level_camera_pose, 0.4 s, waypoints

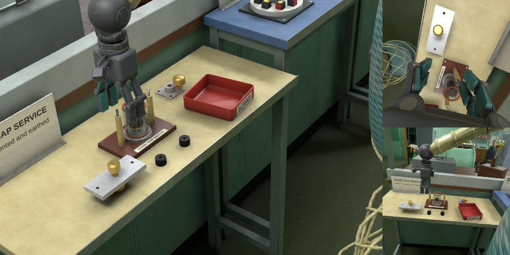R -198 769 1179, -1 100 -1, -78 0 63, 72. Base. Camera 918, -3 58 82, 100 6 0
R451692545499600499422500563072 B500500500

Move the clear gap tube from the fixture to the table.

R454694565499600500422500563072
